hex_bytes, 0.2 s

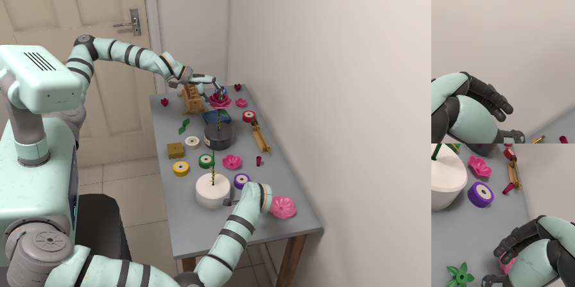R 132 868 664, 0 100 0, 32 0 95, 24, tips 12 21 104, 17 58 105, 4 58 105. L 7 678 988, 44 86 -25, -90 39 -21, 22, tips 13 -21 105, 18 -56 105, 4 -56 105. Base. Camera 1754, 1 67 75, 100 -1 0

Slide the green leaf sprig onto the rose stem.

800800800800800800B1A8008008008008008008008008007A98507936C26A086FB8F800800800800800800800800800800800800
